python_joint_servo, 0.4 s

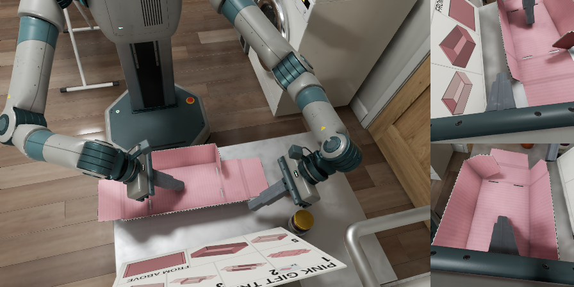R joints 60 21 -50 89 -99 80 -33, 668 23 20, 4 65 -76, 100 -6 1, 0. L joints 69 28 -41 54 -89 93 -77, 783 205 54, 5 -67 -74, -99 6 -12, 0. Torso joints 545. Base. Camera 1028 -6 804, -51 18 -84, 24 97 6
right.servo_j([1.049, 0.368, -0.869, 1.554, -1.727, 1.401, -0.576])
right.gripper.move(0.000)
left.servo_j([1.207, 0.488, -0.709, 0.950, -1.551, 1.617, -1.348])
left.gripper.move(0.000)
torso.move(0.545)
base.move(0.000, 0.000, 0.000)

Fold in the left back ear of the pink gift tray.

right.servo_j([1.046, 0.365, -0.877, 1.546, -1.734, 1.403, -0.578])
left.servo_j([1.046, 0.576, -0.664, 1.293, -1.563, 1.560, -1.174])
